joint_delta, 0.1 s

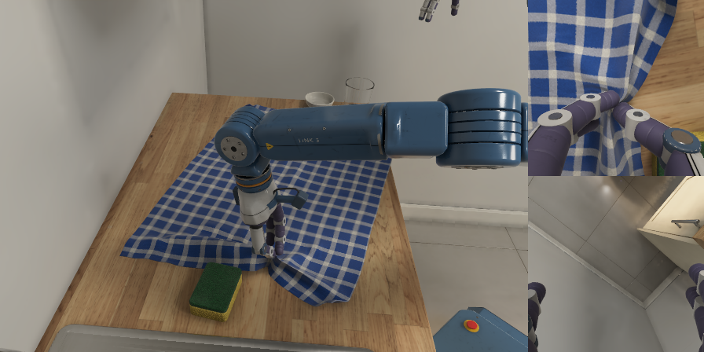R joints 112 4 4 3 -108 -91, 693 -256 228, -2 7 -100, 5 100 7, 126, tips 0 -75 146, 12 74 147, -12 74 147. L joints 150 66 62 -52 -85 -88, 411 651 51, -16 -13 -98, -49 87 -3, 3, tips 0 6 146, 12 -5 148, -12 -23 146. Torso joints 706. Camera -14 1048 646, 60 -53 -60, -65 -76 2

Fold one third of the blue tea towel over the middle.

R509500518499509500500t500500500i500500500m500500500 L503498503500499504497t500495498i500508497m500500500
